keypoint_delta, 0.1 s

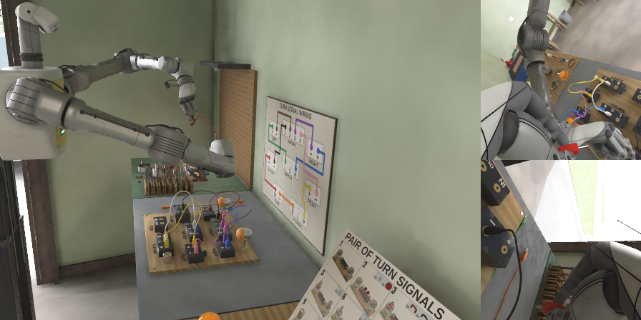R -155 505 1528, 5 71 70, -100 0 7, 0, tips 17 40 134, 17 62 135, 7 48 73, -11 45 63. L -188 270 1549, 33 94 0, -1 0 100, 1, tips 17 -38 134, 18 -61 135, 7 -48 68, -11 -47 60. Base. Camera 680, 1 27 96, 100 -3 0

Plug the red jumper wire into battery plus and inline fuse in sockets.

R462484471517502494518502499t501520493i503481492m500500497r500500498 L486556488521493494520492503t501490497i501508497m500500500r500500500 B500500500
